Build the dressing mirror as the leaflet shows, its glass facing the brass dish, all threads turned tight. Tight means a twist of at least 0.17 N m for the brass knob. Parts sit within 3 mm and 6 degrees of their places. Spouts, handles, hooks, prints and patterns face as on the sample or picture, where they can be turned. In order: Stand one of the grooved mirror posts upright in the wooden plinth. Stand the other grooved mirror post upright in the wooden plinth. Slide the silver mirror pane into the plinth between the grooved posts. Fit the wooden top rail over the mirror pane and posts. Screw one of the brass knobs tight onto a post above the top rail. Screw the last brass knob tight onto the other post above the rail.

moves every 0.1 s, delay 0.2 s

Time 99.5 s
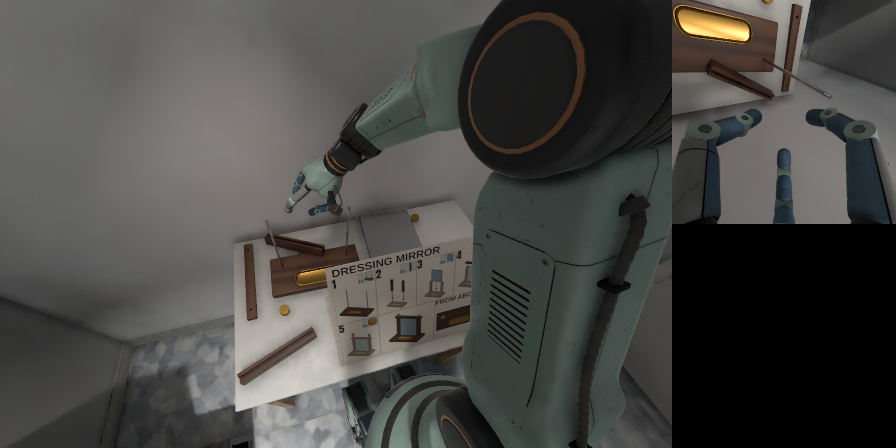C553 R477621357442581501419442498058t500463647i532518647m468519647e536518290

R500500500530458499500
R500500500525466499500
R499500501518475500500
R498502506509486500500
R497506513503495499500
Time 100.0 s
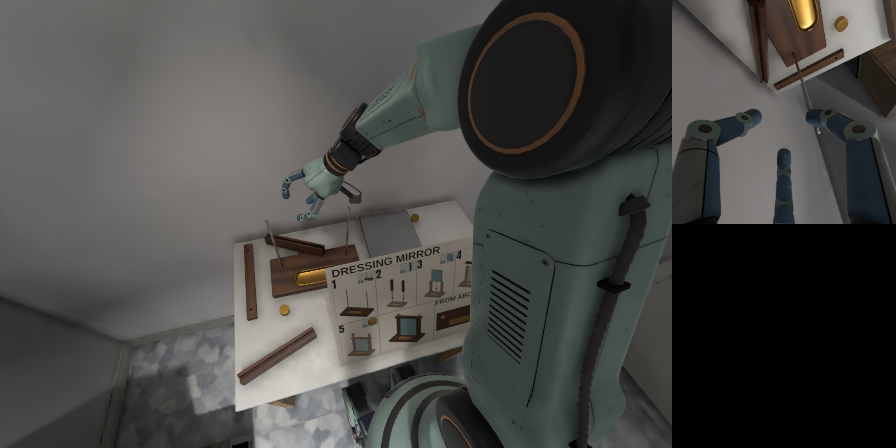C553 R477621357442581501447462424058t500463647i532518647m468519647e536518290

R495511521501496496500
R492516526501494493500
R492525528502492491500
R494534524503491489500
R498540509503490488500
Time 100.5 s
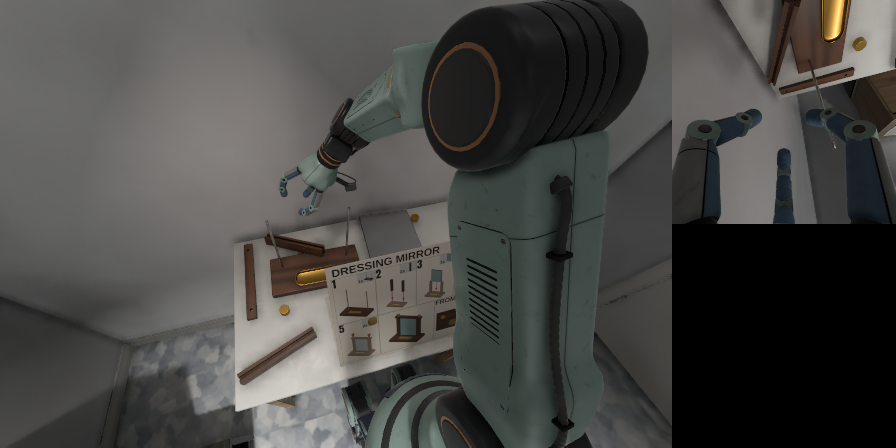C553 R474628368449586497454470417058t500463647i532518647m468519647e531526302

R502542494503490488500
R504542485503490489500
R504543481503491489500
R502540484502494492500
R500534488
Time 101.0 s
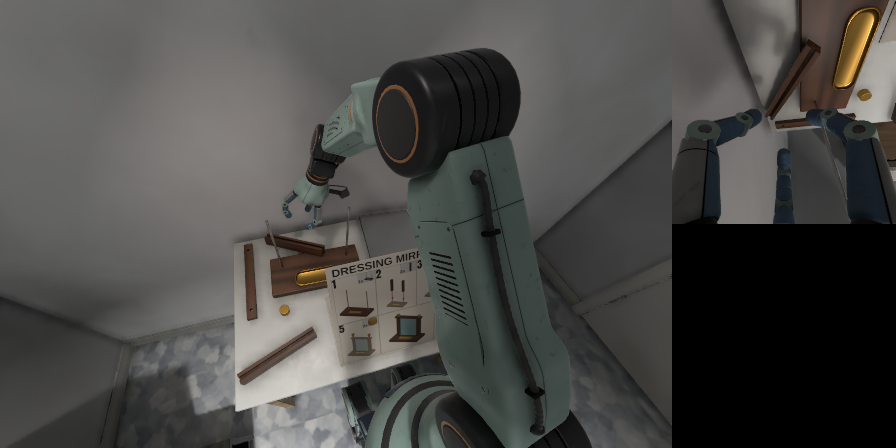C553 R476651365470595494465483408058t500463647i532518647m468519647e523536309

R499526492500499499500
R498517496
R498509498
hold
R500500500
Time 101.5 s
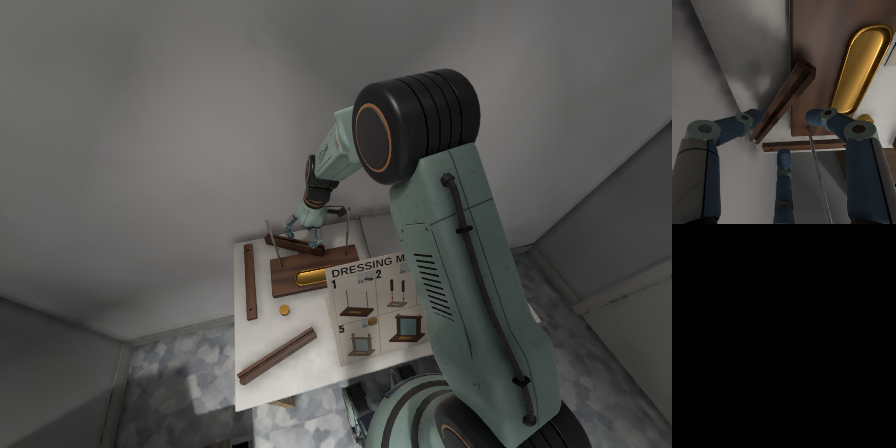C553 R475664362473596494467485407058t500463647i532518647m468519647e520540312

hold
hold
R500507500
R499515500
R498520499
R497521499
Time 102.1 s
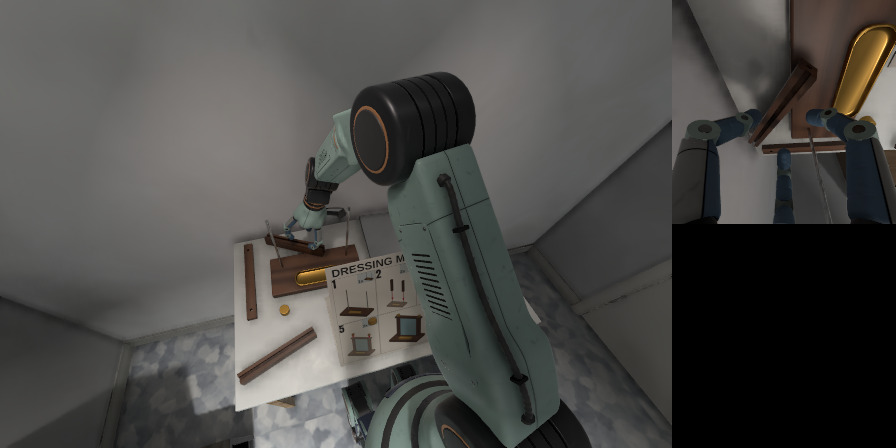C553 R475667362473596494467485407058t500463647i532518647m468519647e519542314

R496522498
R496519498
R498515498
R499509499t500506500i496497500m505497500
R499506500t500510500
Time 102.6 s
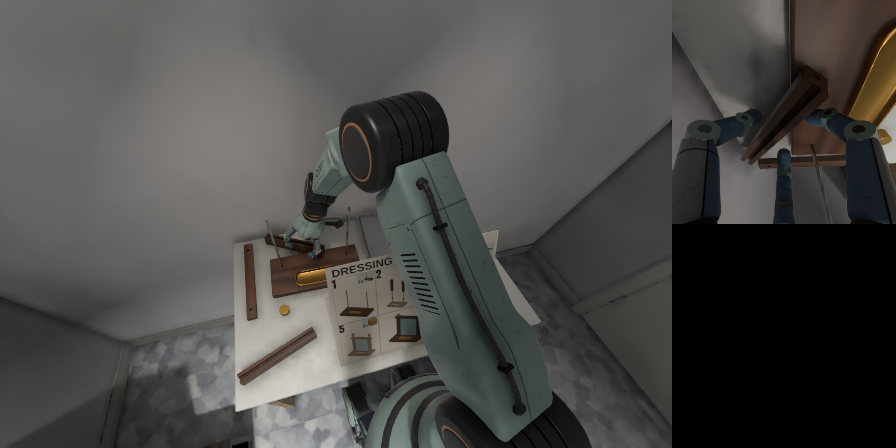C553 R473677361473596494467485407058t500463647i532518647m468519647e517549317

R500503500t500505500i496497500m505497500
R500502500t500505500i495498500m505497500
R500502500i495498500m504497500
R500503500t500504499i496498499m505497498
R500503500t500511496i487492495m514492494
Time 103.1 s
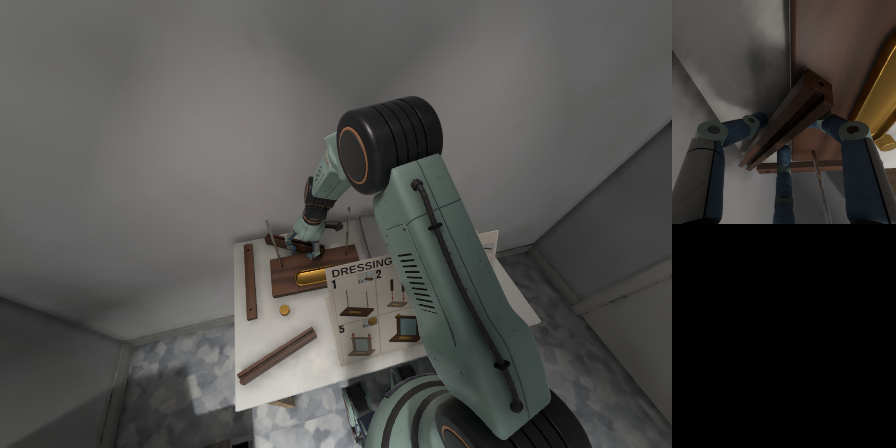C553 R473679361473596494467485407040t500473647i524515646m476514647e516550318

Rt500519492i478486489m523487488
Rt500523489i474484485m525485485
Rt500519492i488488493m512488493
Rt500522490i497488496m504487496
Rt500523490i500487498m501486497
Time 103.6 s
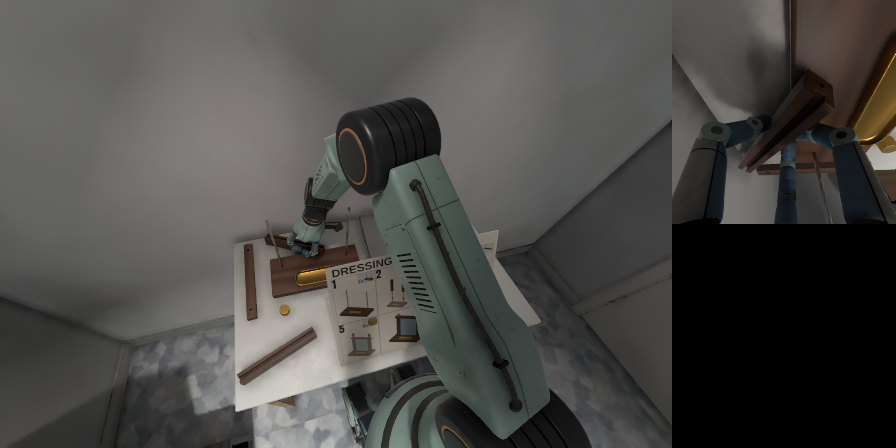C553 R473680361473596494467485407018t500475646i507511640m493511640e516550318

Ri501486498m500485497
hold
R500501500t500526486i498484495m503482494
Rt500531483i494481492m507480491
R500497500t500532482i493480491m507479490
R500492500t500529484i494480491m507478490
R500484500t500526486i498481493m503479492
R500477500t500521490i506484498m496482497
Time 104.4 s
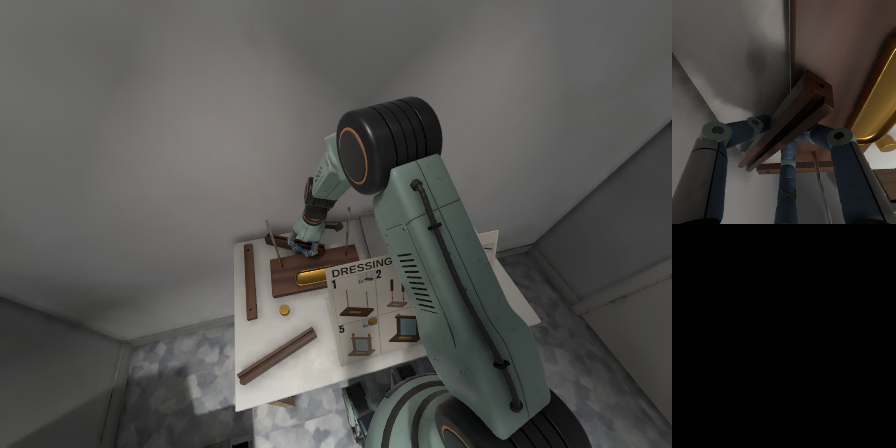C553 R473677360473596494467485407018t500475646i507511641m493510642e516549318

R500473500t500523489i505484497m496482496
R500474500t500528486i502482496m499480494
R500481500t500532483i498481494m503479492
R500487500t500531483i498480493m504478490
Rm503477491
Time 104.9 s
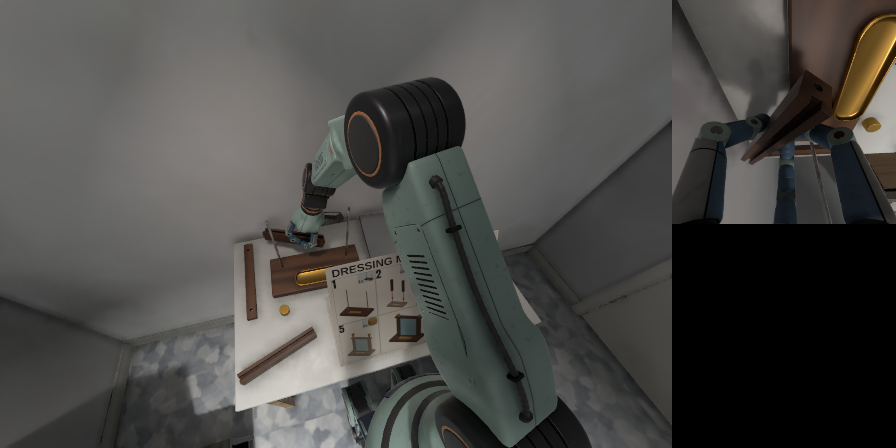C553 R473665360473596494467485407018t500474646i508510642m492509642e519542313

R500498501i499480493
hold
R500500500i500479493m502478491
hold
hold
hold
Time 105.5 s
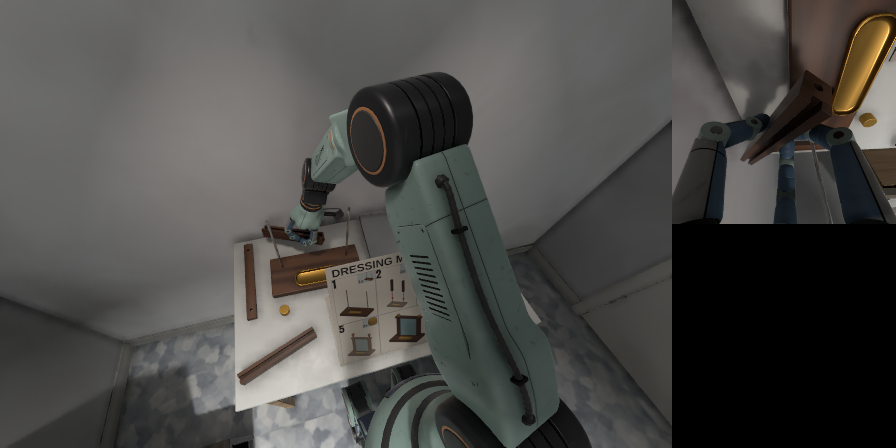C553 R473664361473596494467485407018t500474646i508509642m492509642e519541312

R502491500500499497500
R504481501500497494500
R505471501500495490500
R507463501501494486500t500532482i501479494
R509460501501493484500
R509459501501492483500
